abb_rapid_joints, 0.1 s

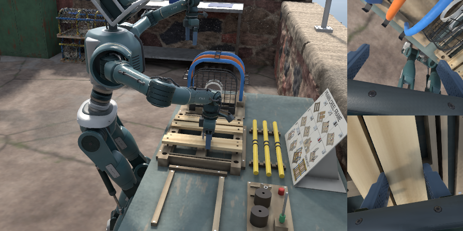R joints 89 54 -108 102 85 -71 61, 447 -268 73, 0 0 -100, -20 -98 0, 55. L joints 115 69 -87 102 -75 113 -128, 400 362 359, 0 -1 -100, 26 -97 1, 110. Torso joints 402. Base. Camera 260 -1588 826, 2 90 -43, 100 -2 2
T_ROB_R: MoveAbsJ [88.8,54.3,-108.4,102.4,85.0,-71.0,60.9], vmax, fine, tool0;
T_ROB_R: g_MoveTo 55.2;
T_ROB_L: MoveAbsJ [114.6,68.8,-87.2,101.9,-74.7,112.9,-128.4], vmax, fine, tool0;
T_ROB_L: g_MoveTo 110.0;
Set_torso [402.3];
Set_base [0.0,0.0,0.0];

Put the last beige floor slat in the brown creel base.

T_ROB_R: MoveAbsJ [87.8,53.6,-108.6,101.7,84.4,-70.2,61.1], vmax, fine, tool0;
T_ROB_R: g_MoveTo 45.2;
Set_base [-0.1,0.3,0.0];
